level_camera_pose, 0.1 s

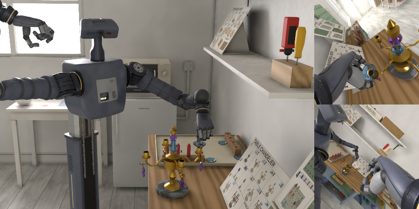R -425 140 1343, 32 94 10, 90 -34 27, 13, tips 18 27 107, 18 67 108, 6 43 74, -10 40 66, -22 39 60. L 203 595 1526, -2 100 -1, -6 1 100, 36, tips 15 -10 124, 15 -79 126, 7 -44 70, -10 -41 62, -22 -40 56. Base. Camera 829, 0 26 97, 100 -1 0
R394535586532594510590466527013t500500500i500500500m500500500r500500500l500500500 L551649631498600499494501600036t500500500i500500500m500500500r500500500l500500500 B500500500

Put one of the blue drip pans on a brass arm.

L551650632496600500494500600021t500496500i500504500m500500499
